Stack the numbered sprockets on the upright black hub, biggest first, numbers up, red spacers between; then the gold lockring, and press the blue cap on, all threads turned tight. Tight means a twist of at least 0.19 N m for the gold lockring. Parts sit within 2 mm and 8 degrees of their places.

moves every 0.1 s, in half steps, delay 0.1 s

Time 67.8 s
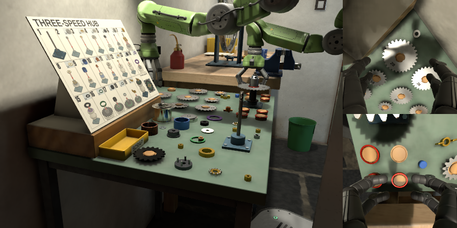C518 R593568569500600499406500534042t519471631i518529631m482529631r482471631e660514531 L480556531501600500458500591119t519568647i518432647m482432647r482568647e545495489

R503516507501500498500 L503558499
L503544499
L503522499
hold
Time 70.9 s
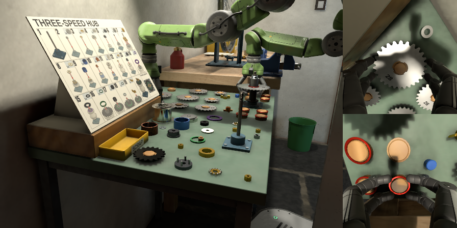C518 R593576570500600500406500534025t519479631i518519631m482518631r482481631e660515531 L481572531500600500458500591105t519562647i518441646m482440647r482561647e545501489

Rt500502498i500494497m500496497r500506497 Lm500509501r500491501
L503506499t500494501i500510501m500510501r500490501
Rt500503499i500492498m500495498r500506498 L503510499t500493500i500510500m500510500r500490500
Rm500496499 L503512499t500493500i500511500m500511500r500489500
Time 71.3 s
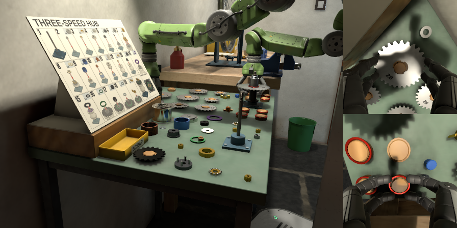C518 R594576570500600500406500534025t519479630i518519630m482516629r482483630e660515531 L481571531500600500458500591093t519556648i518447647m482446647r482555648e545500489

L502514497t500493500i500513500m500513500r500488500
Lt500494500i500515500m500515500r500486500
Lt500493500i500516500m500516500r500484500
Lt500492500i500518500m500518500r500483500
Lt500491500i500519500m500519500r500481501
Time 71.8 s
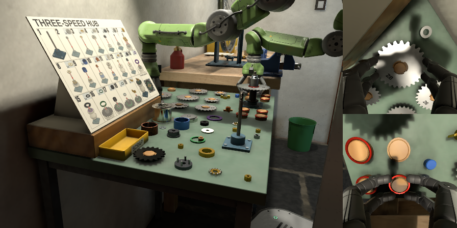C518 R594576570500600500406500534025t519479631i518520631m482515630r482483630e659515531 L481572531500600500458500591090t519554647i518447647m482446647r482555647e544500489

Lt500490501i500521500m500521500r500479501
R501502498500500500500 Lt500488501i500522500m500523500r500478501
L503514499
hold
Rt500505498i500492497m500498500r500504499
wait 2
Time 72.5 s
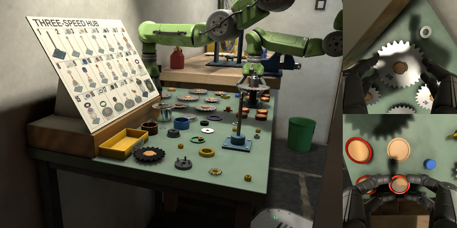C518 R594576570500600500406500534025t519479631i518520631m482515630r482483630e659515531 L481572531500600500458500591090t519553648i518447647m482446647r482555647e544500489

L504518498
L504520498
hold
hold
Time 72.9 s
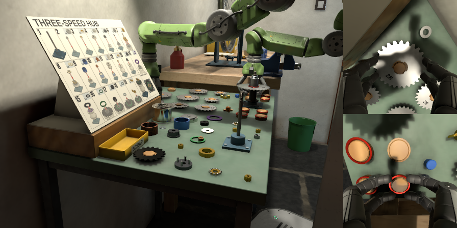C518 R594576570500600500406500534025t519479631i518520631m482516631r482483631e660515531 L481572531500600500458500591090t519553648i518447647m482446647r482555647e544500489

R500482500 L505510496
R500462500 L506496494
R498442499 L505478496
R501436498 L502458497i500522499r500476500
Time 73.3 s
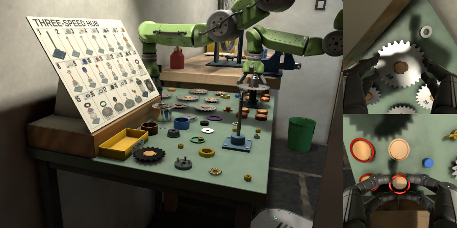C518 R594572570500600500406500534025t519479631i518520631m482516631r482483631e660515531 L481571531500600500458500591090t519554648i518448647m482447647r482556647e545501489

R505432496 L502440497
R510434492500498500500 L504434498
R512444489500488500500 L503432499
R512456489500476500500 L500432500
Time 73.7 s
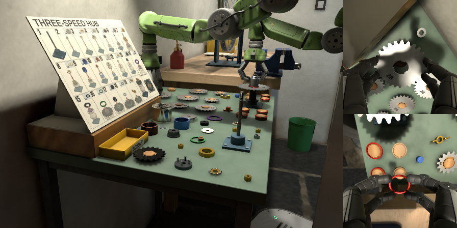C518 R594559570500600500406500533025t519479631i518520631m482516631r482483631e659512531 L481561531500600500458500591090t519554648i518448647m482447647r482556647e546499488

R515468488500468500500 L500434500
R517476485501468498500 L503434499
R516484486501474498500 L506434499
R512492489498482499500e509486496 L512436500
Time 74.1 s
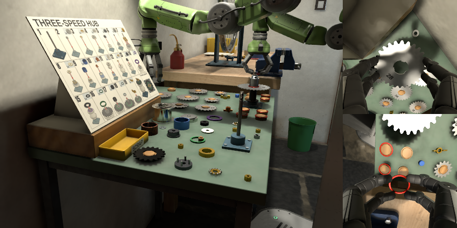C518 R597551567500600500401500514025t519479631i518520631m482516631r482483631e662508530 L481547531500600500458500591090t519554648i518448647m482447647r482556647e546494488

R506496494498490499500e504488498 L524442499e501480503
R504500498 L540450500
L568468498
L591480499
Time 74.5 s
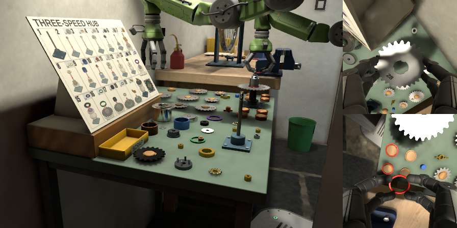C518 R598550566500600500400500505025t519479631i518520631m482516631r482483631e663506529 L486536531500600500458500591090t519554648i518448647m482447647r482556647e548491488

L608492498
L615500498
L618504497
L618504497
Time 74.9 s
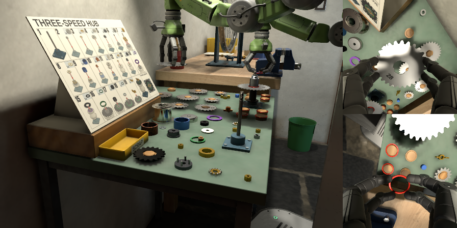C518 R598550566500600500400501505025t519479631i518520631m482516631r482483631e663506529 L506533530499600501458499591090t519554648i518448647m482447647r482556647e562494482

L615504498
L617504499
L617504499
R501498498 L618504497
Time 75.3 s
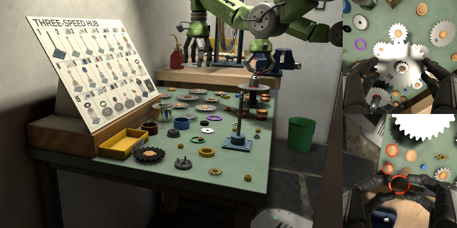C518 R598550566501600500400501505025t519479631i518520631m482516631r482483631e663506529 L530534530499600500458499591090t519554648i518448647m482447647r482556647e576496473

L616504496
L616504496
L616504496
L616504496
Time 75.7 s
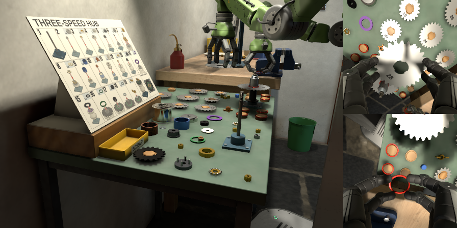C518 R598550566500600500400500505025t519479631i518520631m482516631r482483631e663506529 L553534530499600500458499591090t519554648i518448647m482448647r482556647e584498464

Ri500491495m500497498 L614504497
L606508497
L582514498
L555522499
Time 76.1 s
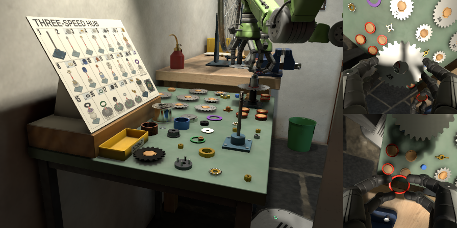C518 R598550566500600500400500505025t519479631i518520631m482515630r482483631e663506529 L576535530499600500458499591090t519554648i518448647m482448647r482556647e584500458

L529530499
L513530499
L506518499
hold
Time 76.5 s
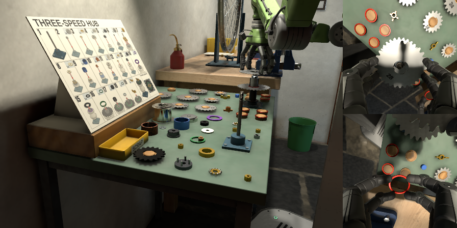C518 R598550566500600500400500505025t519479631i518520631m482515630r482483631e663506529 L584540530500600500458500591090t519554648i518448647m482448647r482556647e584505458

L501500498
hold
hold
L499504497500498500500
L500508496
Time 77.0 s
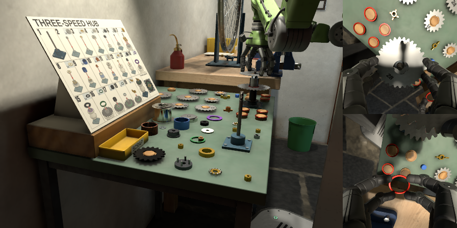C518 R598550566500600500400500505025t519479631i518520631m482515630r482483631e663506529 L584541530500600500458500591090t519554648i518448647m482448647r482556647e584505457

Rm500498499 L500510496
L502510497e500500493
L501510498e499498494
L501510498e500498496
